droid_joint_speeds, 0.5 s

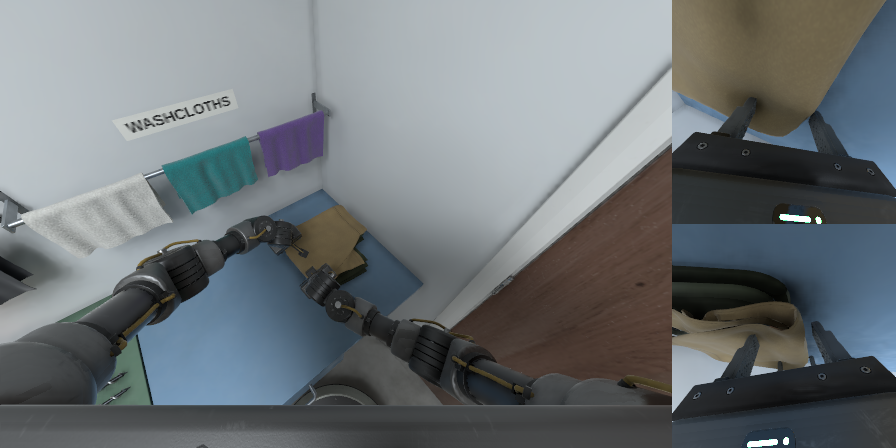R joints 23 -4 -64 67 15 -54 10, 531 74 845, 59 19 -79, -60 76 -26, 74. L joints 49 14 -70 51 -34 -43 133, 667 181 846, 46 5 -89, -60 76 -26, 75. Torso joints 931. Base. Head 0 50. Camera 126 0 1622, 64 0 -77, 0 -100 0

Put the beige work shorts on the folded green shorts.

[0.00, 0.01, 0.06, 0.02, -0.06, 0.00, 0.00, 0.42, 0.01, -0.03, 0.01, -0.03, 0.00, 0.00, -0.01, 0.42, 0.000, 0.000, 0.000, 0.000, 0.00, 0.00]
